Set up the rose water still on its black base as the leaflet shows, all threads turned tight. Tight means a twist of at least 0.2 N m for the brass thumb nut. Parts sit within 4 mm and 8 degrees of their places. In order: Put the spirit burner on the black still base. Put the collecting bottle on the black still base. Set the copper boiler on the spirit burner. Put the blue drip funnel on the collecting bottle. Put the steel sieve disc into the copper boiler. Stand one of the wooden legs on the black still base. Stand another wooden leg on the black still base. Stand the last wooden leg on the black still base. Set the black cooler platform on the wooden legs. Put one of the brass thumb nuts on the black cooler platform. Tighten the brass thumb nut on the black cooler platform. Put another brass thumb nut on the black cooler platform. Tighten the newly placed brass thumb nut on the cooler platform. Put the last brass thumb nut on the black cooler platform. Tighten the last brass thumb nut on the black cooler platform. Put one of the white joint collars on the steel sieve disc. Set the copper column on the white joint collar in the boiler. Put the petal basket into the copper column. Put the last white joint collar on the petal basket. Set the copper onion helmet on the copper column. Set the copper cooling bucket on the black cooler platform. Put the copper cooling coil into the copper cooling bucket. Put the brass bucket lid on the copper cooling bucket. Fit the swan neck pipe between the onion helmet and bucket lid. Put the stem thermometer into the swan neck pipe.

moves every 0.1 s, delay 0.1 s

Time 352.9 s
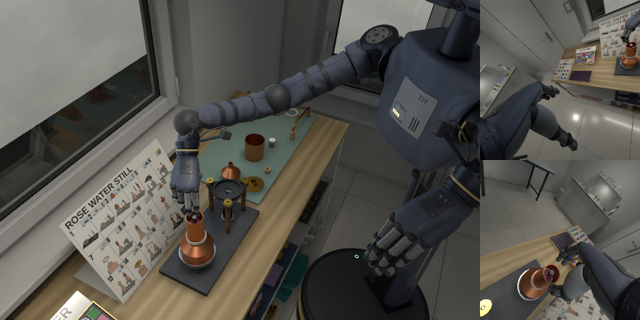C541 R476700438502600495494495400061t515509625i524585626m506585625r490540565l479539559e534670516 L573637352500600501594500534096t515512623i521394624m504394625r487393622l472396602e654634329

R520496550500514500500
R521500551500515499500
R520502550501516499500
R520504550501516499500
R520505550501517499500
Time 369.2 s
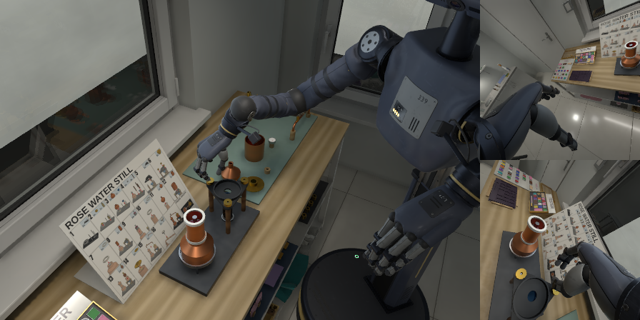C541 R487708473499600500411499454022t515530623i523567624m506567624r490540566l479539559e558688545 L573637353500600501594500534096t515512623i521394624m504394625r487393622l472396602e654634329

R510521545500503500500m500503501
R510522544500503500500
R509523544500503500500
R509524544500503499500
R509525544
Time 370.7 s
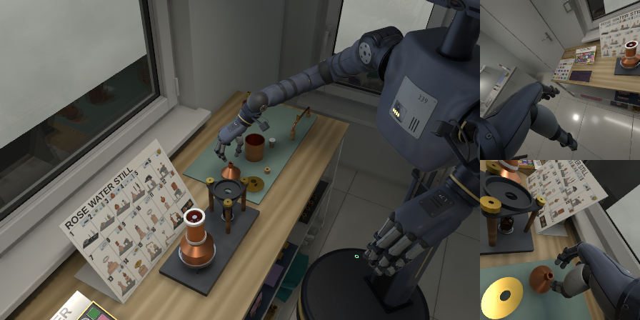C541 R497735523500600500407500463031t515524625i524570626m506570625r490540566l479539560e586680577 L573637353500600500594500534096t515512623i521394624m504394625r487393622l472396602e654634329

R500506500
R500513500
R500517500
R500519500
R500516500
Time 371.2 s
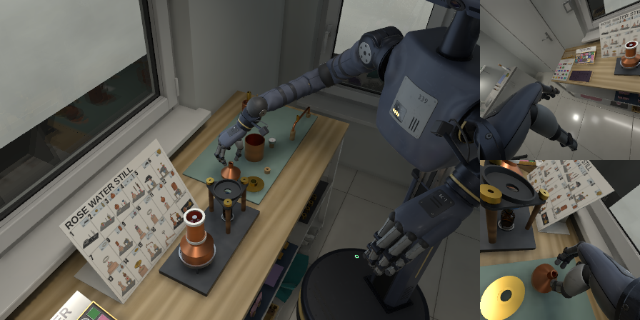C541 R497742523500600500407500463031t515524625i524570626m506570625r490540566l479539560e586682575 L573637353500600500594500534096t515512623i521394624m504394625r487393622l472396602e654634329

R500510500
R500505500
hold
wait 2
Rt500507500i500494500m500495500
hold
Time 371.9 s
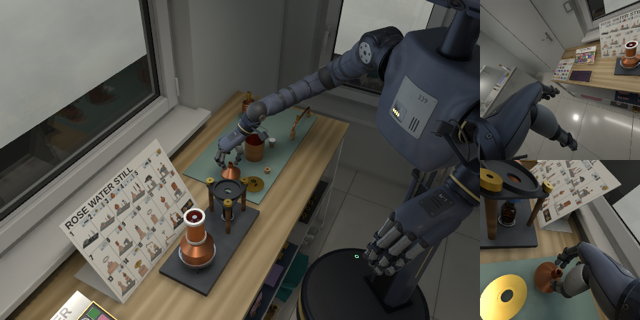C541 R497745523500600500407500463031t515524625i524570626m506570625r490540566l479539560e586683574 L573637353500600500594500534096t515512623i521394624m504394625r487393622l472396602e654634329

Rt500506500i500494500m500494500
Rt500505500i500494500m500494500
Rt500505500i500494500m500494500
Rt500506500i500494500m500494500
Rt500501499i499499499m500494499
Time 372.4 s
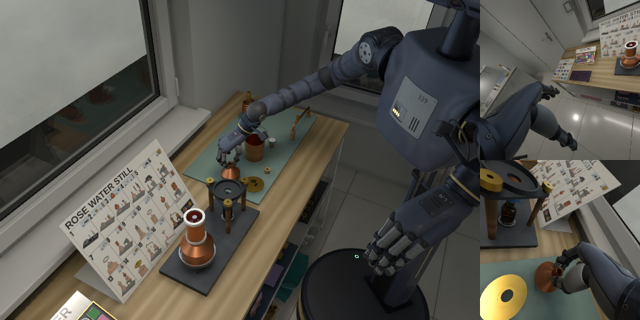C541 R497745523500600500407500463013t515532625i524560626m506560626r490540566l479539560e586683574 L573637353500600500594500534096t515512623i521394624m504394625r487393622l472396602e654634329

Rt501507498i499497499m500498499r500500499
Rt501514496i499494498m499496498r500500497l500500498
Rt502520493i499491497m499494496
R500495500t502520493m499492496r500500497l501500497
R500487500500499500500i498490497r500500497
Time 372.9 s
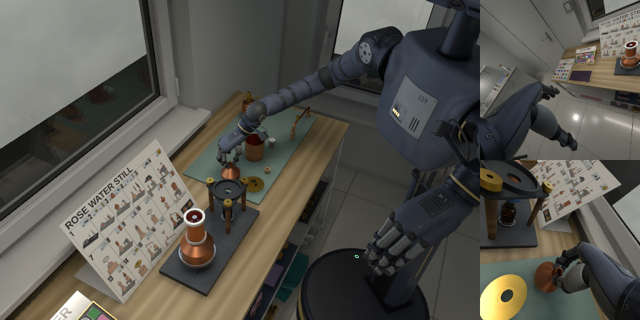C541 R497745523500600500407500463011t515534625i524559626m506559626r490540564l479539558e586683574 L573637353500600500594500534096t515512623i521394624m504394625r487393622l472396602e654634329

R499474498t502517494i497489496r500500497l501501498
R499462494500498500500i497488496r500500497l500500498
R497454486500497500500r500500497l500500498
R495453478500496500500
R494456472500496500500r500501497l500501498
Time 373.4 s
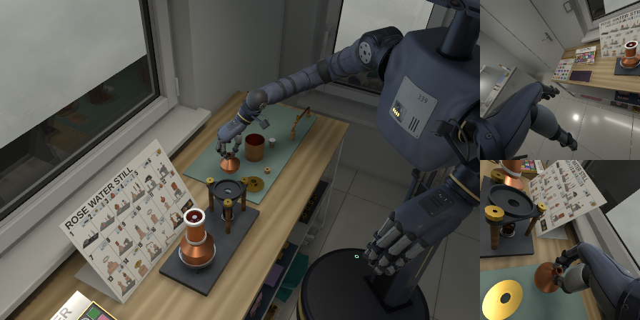C541 R496727518500600501409500459009t514535624i525560626m505558625r490540559l479540554e581677577 L573637353500600500594500534096t515512623i521394624m504394625r487393622l472396602e654634329

R493461467500496499500
R491464462499495499500
R490466459499495500500t503517495r499501499l500501498
R490468459500495500500
R490471457500495500500
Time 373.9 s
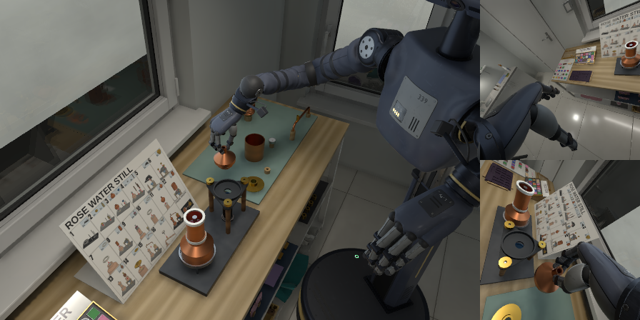C541 R491706498500600500413500451009t514535624i525559626m505558625r490541557l478541552e564679565 L573637353500600500594500534096t515512623i521394624m504394625r487393622l472396602e654634329

R489473455500494500500t504517494r500502499
R488476455500494500500
R487478454499495500500
R487481452499495500500
R488483451500495501500
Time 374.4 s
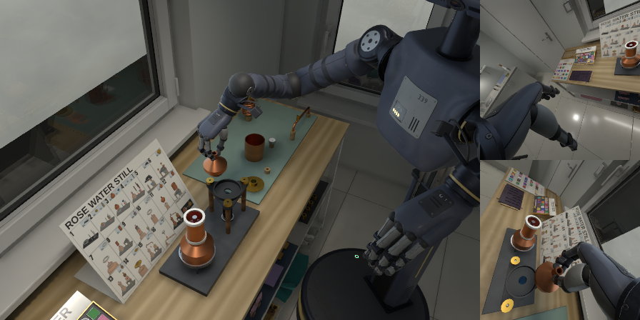C541 R485694476501600500418501443009t514535624i525560626m505558625r490543556l478542551e549679548 L573637353500600500594500534096t515512623i521394624m504394625r487393622l472396602e654634329

R488485451500495501500
R488487451499495500500
R488489450499496500500i497487495
R488492451500497501500
R489495453500497501500
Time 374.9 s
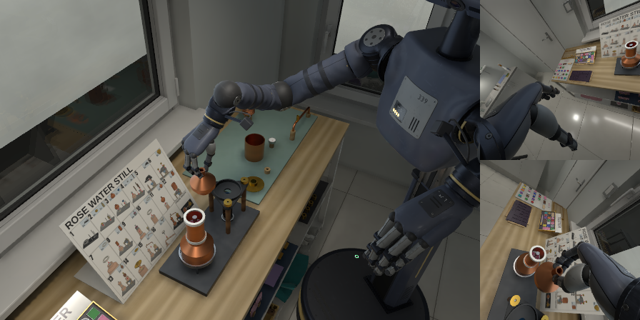C541 R478686446501600500424501435009t514535624i525559626m505558625r490543556l478542551e536672519 L573637353500600500594500534096t515512623i521394624m504394625r487393622l472396602e654634329

R491499462
R494504475499499501500
R497506488499499501500
hold
R500501501
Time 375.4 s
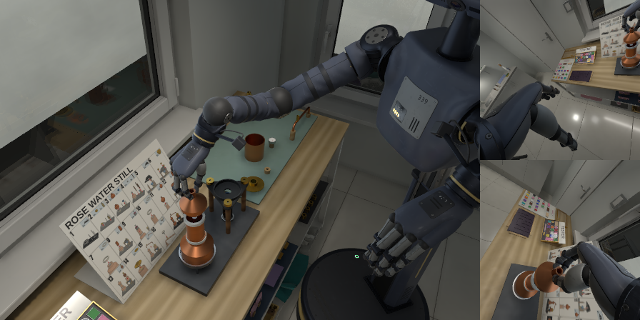C541 R474687431500600500426500433009t514535624i525559626m505558625r490543556l478542551e534669508 L573637352500600500594500534096t515512623i521394624m504394625r487393622l472396602e654634329

hold
hold
R500501500
R500503501
R501505502
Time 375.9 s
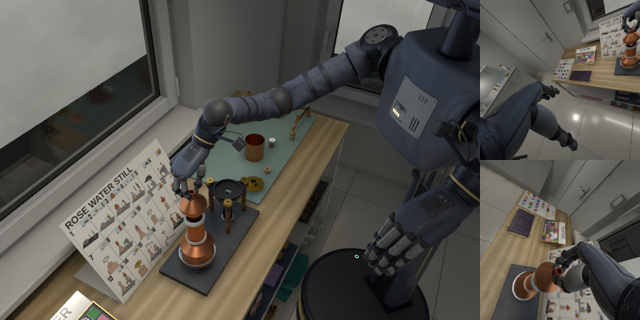C541 R474688431500600500426500433009t514535624i525559626m505558625r490543556l478542551e535669508 L573637352500600500594500534096t515512623i521394624m504394625r487393622l472396602e654634329

R501505502499500501500
R501505501
R500504501
R500504501
R500505501
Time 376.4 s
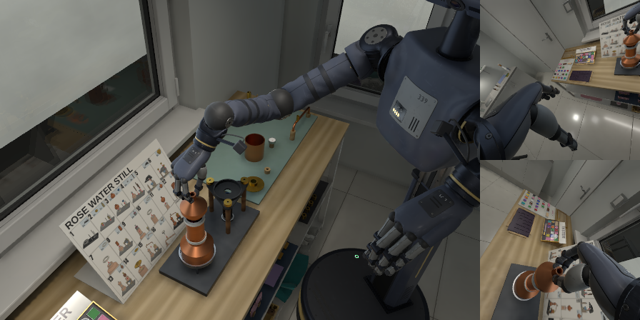C541 R474690431499600499426498433009t514535624i525559626m505558625r490543556l478542551e536671510 L573637353500600500594500534096t515512623i521394624m504394625r487393622l472396602e654634329

R501505500
R501503500
R500502500
R500502500i496486495m501494498
R500504500
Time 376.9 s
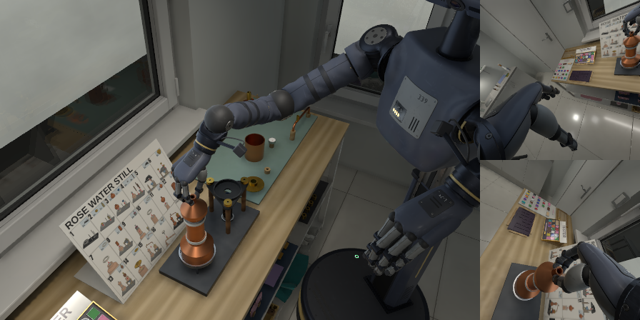C541 R474693431499600499426499433009t514535624i525559626m505558625r490543556l478542551e536672510 L573637353500600500594500534096t515512623i521394624m504394625r487393622l472396602e654634329

R500504500
R500504501
hold
hold
R500501500
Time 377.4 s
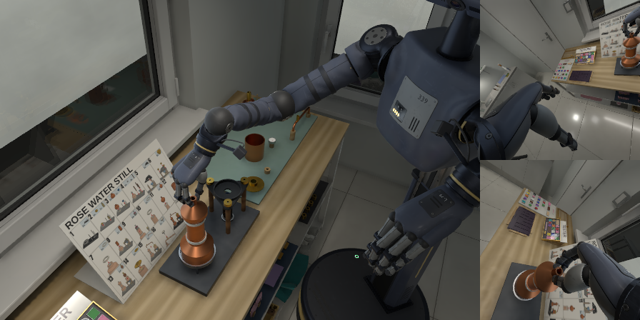C541 R474694431499600499426498433010t515534625i524559626m506558625r490543556l478542551e537673510 L573637353500600500594500534096t515512623i521394624m504394625r487393622l472396602e654634329

hold
R500501500500500500500t502509498i498493498m500497499
Rt500501500i500500501m500500501
Rt500499500i500501500m500502500
Rt500498499i500502499m500503499
Rt500497499i500503499m500504499
Rt500493499i500508499m500508500r500499502l500499501
Rt500486500i499515499m500515500r500497503l501497503
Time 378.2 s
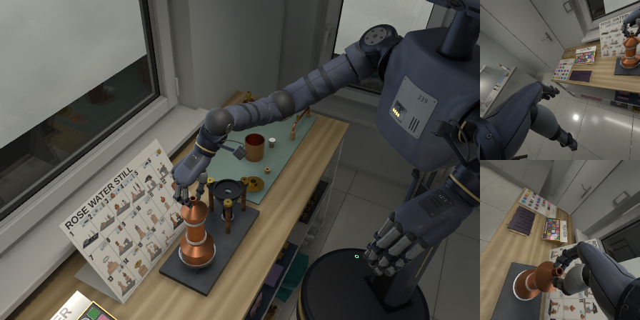C541 R474695431499600499426498433020t514529624i524564626m506563625r490543556l478541551e537673510 L573637353500600500594500534096t515512623i521394624m504394625r487393622l472396602e654634329

Rt501480500i499520500m500521500r500498506l501498505
Rt501476500i500523500m500524500r500499504
Rt500475500i500524500m500525500l500500502
Rt500483500i500516500r500500502l500500502
hold
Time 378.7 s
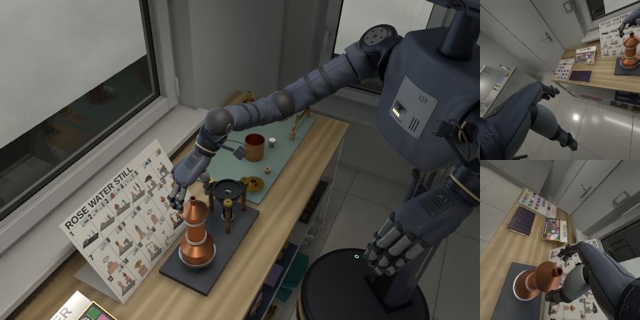C541 R474695431499600499426498433090t515494625i524600626m506599625r490540562l478539556e537673510 L573637353500600500594500534096t515512623i521394624m504394625r487393622l472396602e654634329

Rr500500502
Rr500500502l501500502
Rr500500502
Rr500500502l500500502
R500495501500501500500
R501486502
R503481511500503500500
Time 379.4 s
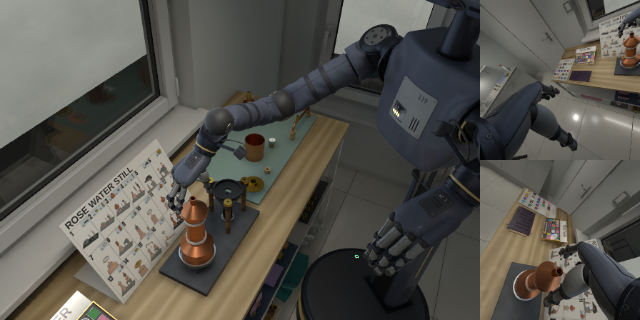C541 R474693432499600499425498434093t515493624i524601626m506601625r490540566l478539560e536672510 L573637353500600500594500534096t515512623i521394624m504394625r487393622l472396602e654634329

R506480525500507500500
R509484539500510500500
R512491549500512500500
R513499553500514499500
R513503554500516499500
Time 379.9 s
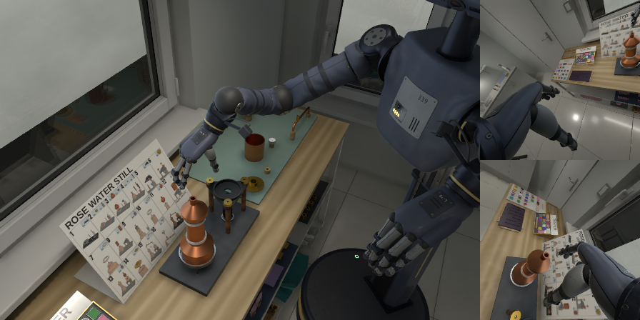C541 R479685450498600499415497447093t515493624i524601626m506601625r490540566l478539560e539676526 L573637353500600500594500534096t515512623i521394624m504394625r487393622l472396602e654634329

R514507553501516499500
R516510552501517499500
R517513551500517499500
R518516550500518499500
R519519549501518499500
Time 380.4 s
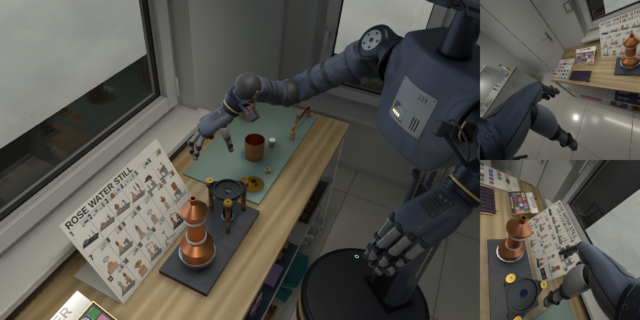C541 R487690479498600499403498477093t515493624i524601626m506601625r490540566l478539560e551682547 L573637353500600501594500534096t515512623i521394624m504394625r487393622l472396602e654634329

R519521548501518499500
R520524546501518499500
R520525545501518499500
R520525545501518499500e534499531
R519526545500517500500
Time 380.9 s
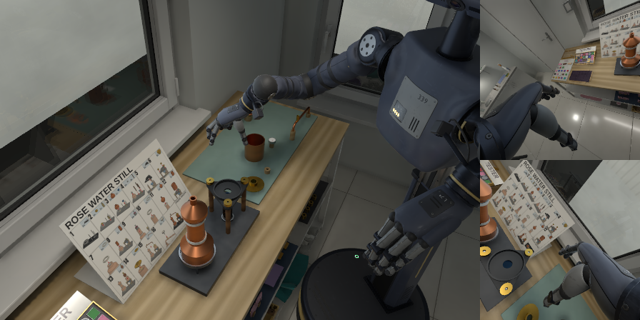C541 R498702504499600500401499511093t515493624i524601626m506601625r490540566l478539560e570684564 L573637353500600501594500534096t515512623i521394624m504394625r487393622l472396602e654634329

R519526545500517500500
R519526544501516499500
R519527544501515499500
R518527544500514500500
R518527544500514500500
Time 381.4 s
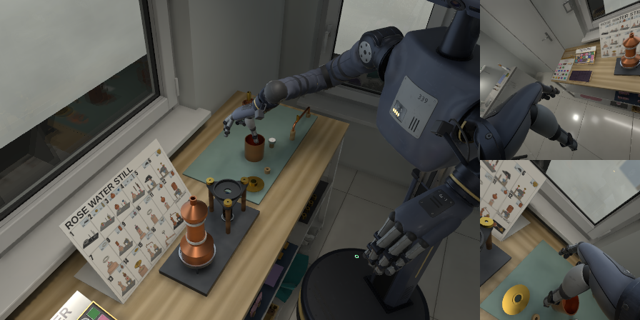C541 R509717529500600500409500541093t515493624i524601626m506601625r490540566l478539560e591682577 L573637353500600501594500534096t515512623i521394624m504394625r487393622l472396602e654634329

R518527544501513499500
R517527543501511499500
R516526541500509500500e530492508
R514522534500507500500e524493506
R510516523501505500500e516497502
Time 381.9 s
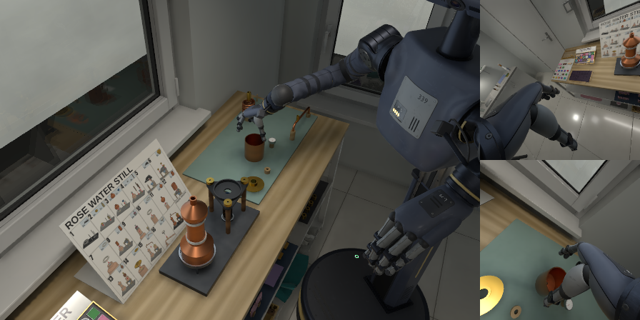C541 R518732553500600499419501559093t515493624i524601626m506601625r490540566l478539560e609678581 L573637353500600500594500534096t515512623i521394624m504394625r487393622l472396602e654634329

R505510513
hold
hold
R500500499
hold
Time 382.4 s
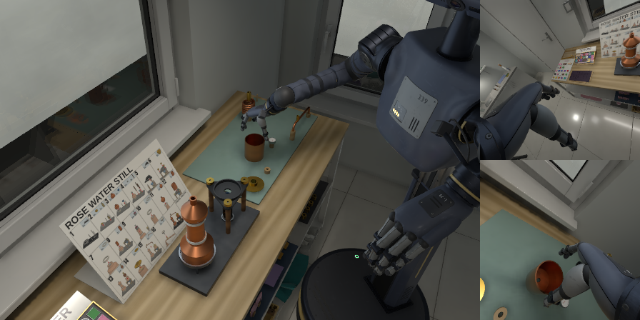C541 R520735557500600500421500561093t515493624i524601626m506601625r490540566l478539560e611678581 L573637353500600500594500534096t515512623i521394624m504394625r487393622l472396602e654634329

R500504500
R500510500
R500515500
R500519500
R501518500
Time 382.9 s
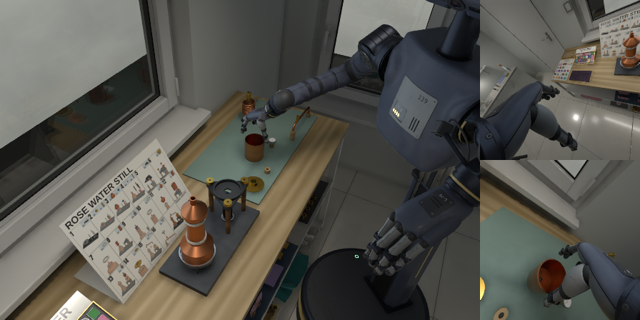C541 R520740557500600500421500561093t515493624i524601626m506601625r490540566l478539560e611680579 L573637353500600500594500534096t515512623i521394624m504394625r487393622l472396602e654634329

R500513500
R500508500
hold
hold
R500500500
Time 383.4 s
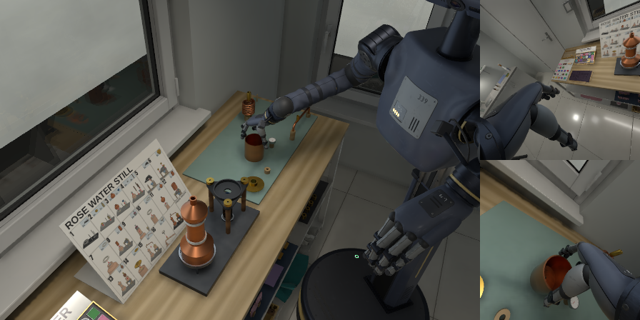C541 R520745557500600500421500561093t515493624i524601626m506601625r490540566l478539560e612682578 L573637353500600500594500534096t515512623i521394624m504394625r487393622l472396602e654634329

hold
Rt500504500i500496500m500495500
hold
Rt500504500i500497500m500495500
Rt500504500i500497500m500495500
Rt500504500i500497500m500495500
Rt500504500i500497500m500495500
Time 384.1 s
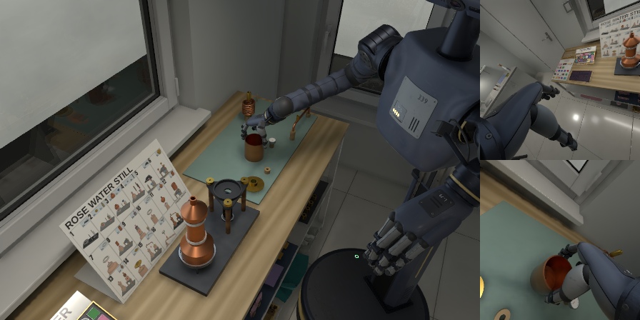C541 R520745557500600500421500561079t515499625i523594626m506592625r490540566l478539560e612682578 L573637353500600500594500534096t515512623i521394624m504394625r487393622l472396602e654634329

Rt500499500i500497500m500495500
Ri500497500m500499500
Ri500497500
Ri500497500
Rt500499500i500497500
Rt500506501i500499500m500496500
Rt501521501i500492500m500490499r500500498l501501498
Rt501535498i499485500m500484498r500500497
R500495499t502537497i499482500m500482497r500500497l501500497
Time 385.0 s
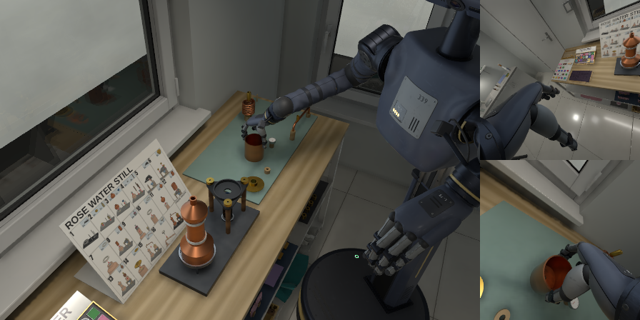C541 R520745557500600500421500561073t515501625i524590626m506589625r490540565l479539559e612682578 L573637353500600500594500534096t515512623i521394624m504394625r487393622l472396602e654634329

R500487499t502536496i499481499m500481497r500500497l500500497
R497478493500498500500r500500497e494492508
R493469482500495500500r500500497l500500498e487492508
R490464473500492500500i498482499r500500497l501501498e482494505
R488465467500490500500e477496503
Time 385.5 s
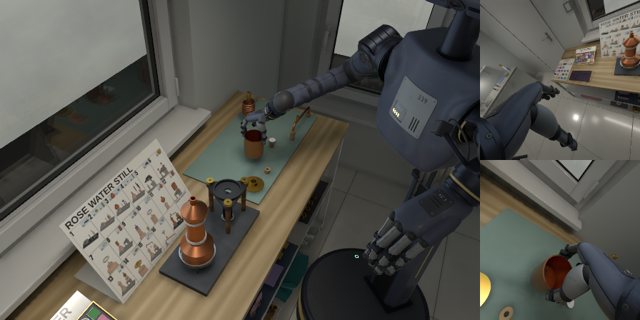C541 R518734552500600500418500557072t515502625i524589626m507589625r490540560l479540555e607679581 L573637353500600500594500534096t515512623i521394624m504394625r487393622l472396602e654634329

R487467463500488500500r500501497l500501498e472498501
R486468462500487500500e469500498
R486469462499487500500e467500496
R486470461499486500500r499501499l500501499
R486471460500485500500
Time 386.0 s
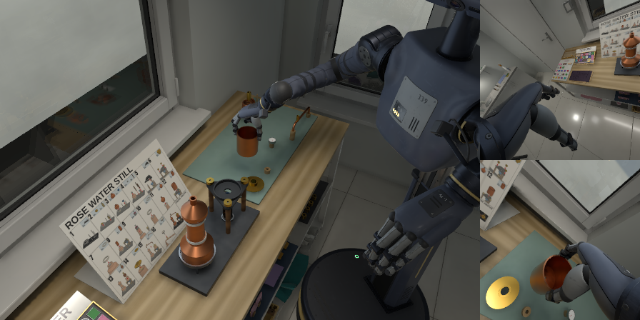C541 R511717531500600500407500536072t515502625i524589626m506589625r490541557l479541552e589679579 L573637353500600500594500534096t515512623i521394624m504394625r487393622l472396602e654634329

R486472459500485500500
R486474458499485500500r500501499l500500499
R486476457499485500500
R487479455500485500500
R487483453500486500500
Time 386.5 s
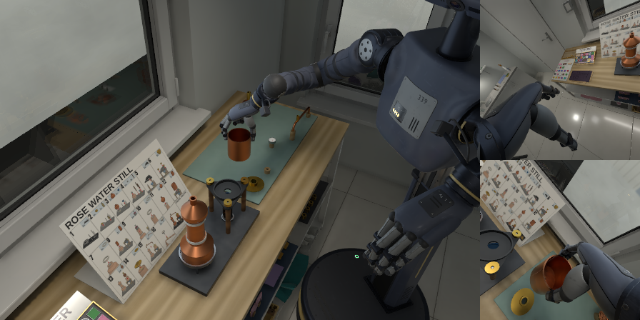C541 R503703508500600500400500508072t515502625i524589626m506589625r490543556l478542551e570682567 L573637353500600500594500534096t515512623i521394624m504394625r487393622l472396602e654634329

R488488452499487500500
R490493451499488500500
R492498452499489500500
R493502455499491501500
R494506465500494501500
